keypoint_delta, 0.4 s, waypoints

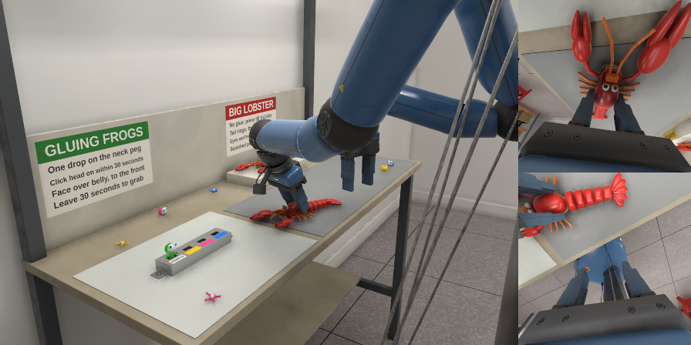R 234 322 973, 2 100 -3, 80 0 61, 61. L 94 396 1026, 37 88 29, -61 0 79, 37. Base. Camera 428, 0 29 96, 100 1 0

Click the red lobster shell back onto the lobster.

R500500500500499500500499500 L500504500489500514511500486 B500500500
